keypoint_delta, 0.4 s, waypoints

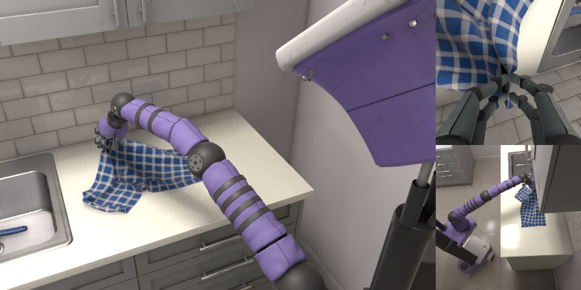R -375 813 1203, -41 80 43, -90 -28 -34, 0, tips 18 -6 148, 18 9 148, -18 7 148, -18 -9 148. Camera 1860, 0 57 82, 100 0 0

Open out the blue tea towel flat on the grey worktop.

R470555510482481517484483511t500518491i500474487m500475486r500525487
